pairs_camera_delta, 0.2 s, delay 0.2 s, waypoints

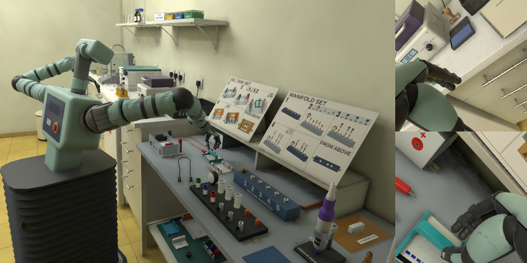R 74 81 1449, -5 95 32, 94 -7 35, 20, tips 13 23 105, 18 56 106, 4 56 105. L -660 -246 1735, -5 95 32, -73 18 -65, 81, tips 13 10 103, 18 -89 104, 3 -90 105. Base. Camera 596, 5 -95 -32

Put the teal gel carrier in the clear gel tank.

R: position x=+9 y=+11 z=+3 rotation rx=+0.0 ry=-3.1 rz=-0.6 grip=-1 thumb thumb_x=+1 thumb_y=+2 thumb_z=-1 index index_x=+0 index_y=+1 index_z=+0 | L: position x=-1 y=+0 z=+1 rotation rx=-0.1 ry=+0.0 rz=+0.2 | base forward=+0 left=+0 turn_left=+0.0
